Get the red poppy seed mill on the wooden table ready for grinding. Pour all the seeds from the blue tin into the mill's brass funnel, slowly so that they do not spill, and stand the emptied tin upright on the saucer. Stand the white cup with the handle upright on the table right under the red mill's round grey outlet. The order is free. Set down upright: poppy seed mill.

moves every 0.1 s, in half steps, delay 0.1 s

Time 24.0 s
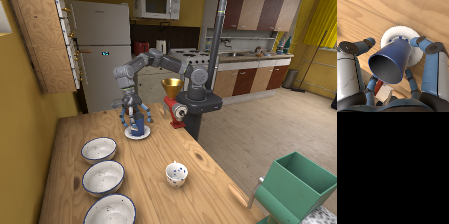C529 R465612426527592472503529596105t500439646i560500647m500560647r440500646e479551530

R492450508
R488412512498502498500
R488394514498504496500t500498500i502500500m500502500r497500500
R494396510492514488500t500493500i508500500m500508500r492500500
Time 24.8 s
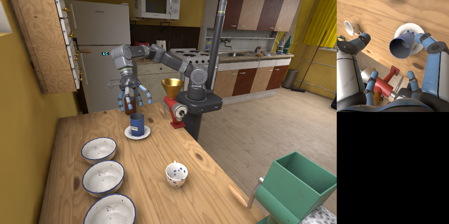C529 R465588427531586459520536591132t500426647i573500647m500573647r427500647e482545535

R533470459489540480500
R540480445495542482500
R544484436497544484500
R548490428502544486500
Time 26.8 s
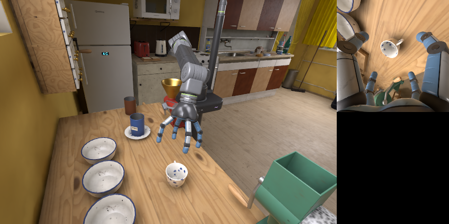C529 R518597367481591464596525511136t500424646i575500647m500576647r425500646e518524479

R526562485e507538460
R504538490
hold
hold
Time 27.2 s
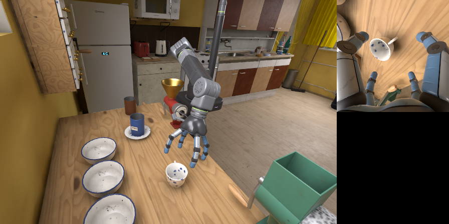C529 R521606365477591467595528511136t500424646i575500647m500576647r425500646e519529474

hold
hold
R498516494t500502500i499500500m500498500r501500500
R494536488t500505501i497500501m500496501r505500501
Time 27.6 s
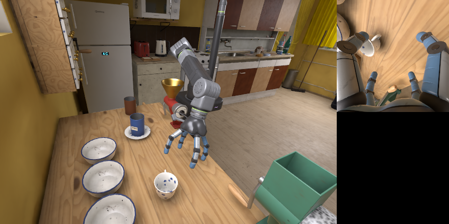C529 R521606365477591467595528511136t500424646i575500647m500576647r425500646e519529474

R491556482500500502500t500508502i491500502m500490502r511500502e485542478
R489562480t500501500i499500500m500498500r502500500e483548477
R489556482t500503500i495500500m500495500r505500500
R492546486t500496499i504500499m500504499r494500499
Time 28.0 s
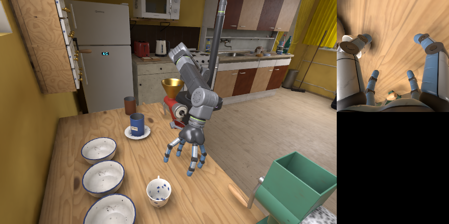C529 R520615362476591467595529511125t500429647i570500648m500570648r431500647e518535470

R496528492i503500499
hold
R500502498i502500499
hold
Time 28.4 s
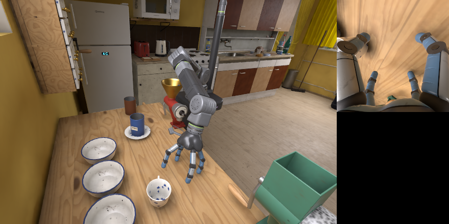C529 R519619360476591467595529511131t500426647i573500647m500573647r426500647e517539468

hold
R502488486500504500500
R503474472498508502500
R504456452496514504500
R504444442494518506500
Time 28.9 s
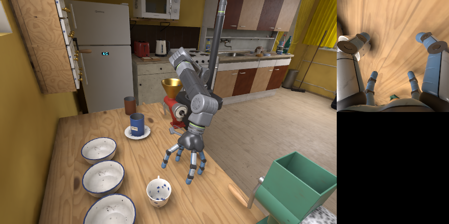C529 R519617358475591467595530508131t500426647i574500647m500573647r426500647e518540467

R506436432494520506500
R506440432494520506500
R506454440494516504500
R504470450494514504500
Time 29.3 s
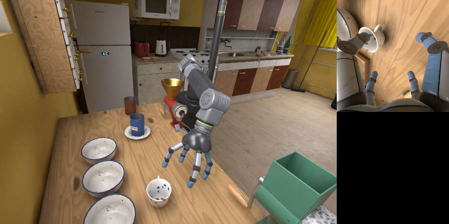C529 R520606345467589468594533495131t500426647i574500647m500573647r426500647e532548456

R503482458494512504500
R505498466
R503516474
R501522484
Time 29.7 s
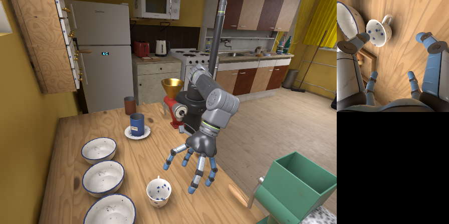C529 R521604339465588467593534489131t500426647i574500647m500573647r426500647e542555451

hold
hold
hold
R486510502500502500500
